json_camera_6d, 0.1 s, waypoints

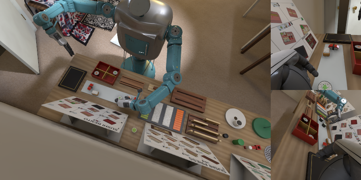R -489 -294 990, -7 38 92, 73 65 -22, 96, tips 15 -12 123, 21 106 124, 4 106 125. L -94 57 940, -21 -24 95, 96 -21 16, 27, tips 15 -18 124, 15 -76 125, 6 -43 74. Base. Camera 969, 7 -38 -92
{"right": {"position": [-0.489, -0.294, 0.990], "rotation": [0.682, -0.657, 0.320, 0.728, 0.651, -0.216], "gripper": 0.096, "thumb": [0.015, -0.012, 0.123], "index": [0.021, 0.106, 0.124], "middle": [0.004, 0.106, 0.125]}, "left": {"position": [-0.094, 0.057, 0.940], "rotation": [-0.166, -0.948, -0.272, 0.963, -0.215, 0.161], "gripper": 0.027, "thumb": [0.015, -0.018, 0.124], "index": [0.015, -0.076, 0.125], "middle": [0.006, -0.043, 0.074]}, "base": [0.000, 0.000, 0.000]}

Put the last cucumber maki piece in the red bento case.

{"right": {"position": [-0.489, -0.295, 0.989], "rotation": [0.688, -0.653, 0.316, 0.723, 0.653, -0.226], "gripper": 0.096, "thumb": [0.015, -0.012, 0.123], "index": [0.021, 0.106, 0.124], "middle": [0.004, 0.106, 0.125]}, "left": {"position": [-0.094, 0.057, 0.940], "rotation": [-0.171, -0.949, -0.266, 0.963, -0.218, 0.158], "gripper": 0.027, "thumb": [0.015, -0.017, 0.124], "index": [0.015, -0.076, 0.125], "middle": [0.006, -0.043, 0.074]}, "base": [0.000, 0.000, 0.000]}
